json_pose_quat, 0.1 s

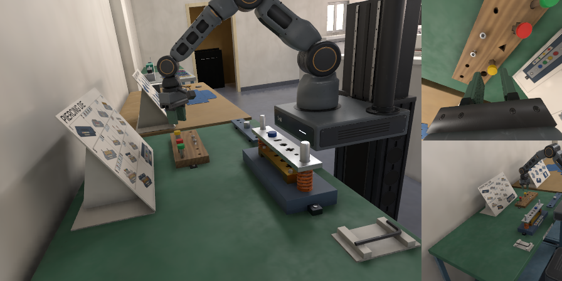R 557 -92 117, -1 1 -100, 73 69 0, 34. Base. Camera 592 870 371, -14 -93 -34, -98 19 -11
{"arm": {"position": [0.557, -0.092, 0.117], "rotation": [0.005, -0.395, -0.919, -0.003], "gripper": 0.034}, "base": [0.000, 0.000, 0.000]}

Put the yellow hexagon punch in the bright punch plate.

{"arm": {"position": [0.564, -0.100, 0.097], "rotation": [0.002, -0.394, -0.919, -0.001]}}
